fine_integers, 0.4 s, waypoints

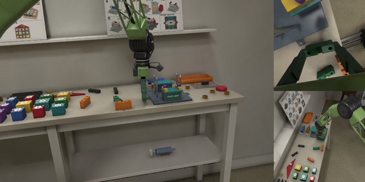R 940 -33 46, 0 0 -100, -92 -40 0, 73. Base. Camera 50 -381 382, 87 38 -32, 38 -92 -5
94024,-3294,4603,-26251,17229,11,7327,0,0,0

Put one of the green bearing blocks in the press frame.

97267,-4573,13567,-26751,16465,119,6352,-6,-5,3
